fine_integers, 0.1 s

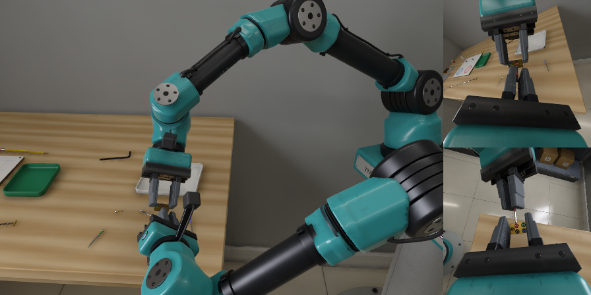R 802 5 162, 29 75 -60, 94 -12 31, 30. L 808 53 152, -7 -98 -17, -78 16 -61, 9. Camera 866 622 664, -25 -81 -52, -95 30 -1
80154,453,16222,-17644,-18136,-11675,2982,80780,5254,15247,8251,-18507,15075,852

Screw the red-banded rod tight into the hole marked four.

80160,468,16227,-17641,-18137,-11677,0,80782,5256,15251,7425,-19210,15661,1634
